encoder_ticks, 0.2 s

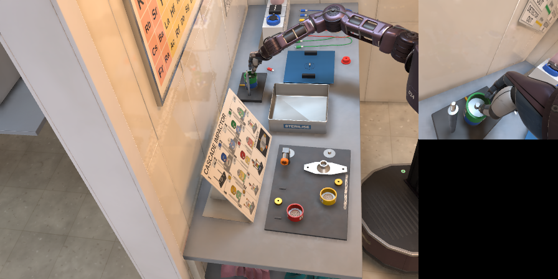R joints 100 68 -118 69 58 -61 112, 531 -573 860, 34 1 -94, 0 -100 -1, 7, tips 13 25 104, 13 54 105, 5 36 62, -8 34 54, -18 33 49. Torso joints 570. Base. Camera 1004 934 2142, -10 -68 -73, -94 30 -15
3189,2827,702,2835,2708,1356,3328,7,13,25,104,13,54,105,5,36,62,-8,34,54,-18,33,49,570,0,0,2048

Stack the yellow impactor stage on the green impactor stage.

3210,2858,709,2892,2688,1355,3313,41,13,0,104,13,79,105,5,36,61,-8,34,55,-18,33,50,570,0,0,2048
